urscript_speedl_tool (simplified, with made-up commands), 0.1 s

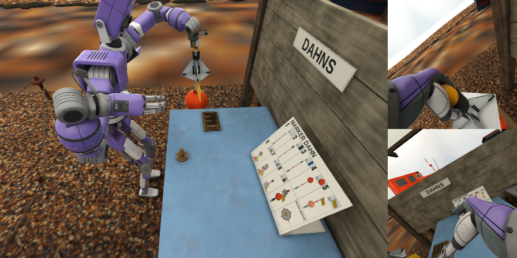R -164 369 519, 24 47 85, 96 0 -27, 96, tips 15 -12 123, 21 106 124, 4 106 125, -13 107 122. L 6 545 1286, 1 100 0, -4 0 -100, 43, tips 15 -17 124, 24 -76 125, 6 -76 125, -10 -40 63. Base. Camera 1658, -1 71 71, 100 2 0

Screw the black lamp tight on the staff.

right: speedl(in_tool([0.000, 0.000, 0.000, 0.00, 0.00, 0.00]), a=5)
right: rq_move(0)
right: set_thumb([0.000, 0.000, 0.000])
right: set_index([0.000, 0.000, 0.000])
right: set_middle([0.000, 0.000, 0.000])
right: set_ring([0.000, 0.000, 0.000])
left: speedl(in_tool([0.004, -0.004, 0.002, -0.01, 0.00, 1.44]), a=5)
left: rq_move(181)
left: set_thumb([0.000, -0.021, -0.002])
left: set_index([0.000, 0.016, -0.001])
left: set_middle([0.000, 0.011, -0.001])
left: set_ring([0.000, 0.000, -0.010])
set_base([0.000, 0.000, 0.00])
